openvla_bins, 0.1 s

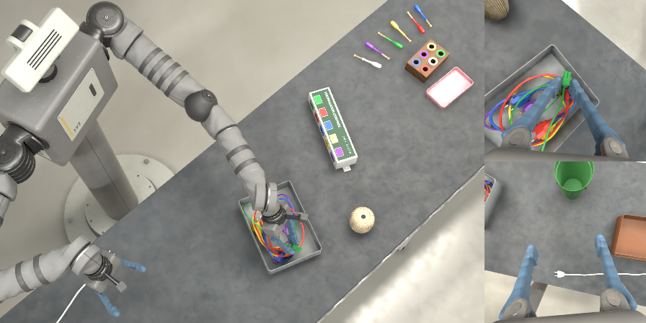R -318 354 1917, 33 49 81, -47 83 -31, 124. L 152 260 2134, 36 64 68, -46 75 -47, 16. Camera 2145, -3 -37 -93

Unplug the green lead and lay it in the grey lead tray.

128 128 128 128 128 128 255 131 127 131 127 129 127 17
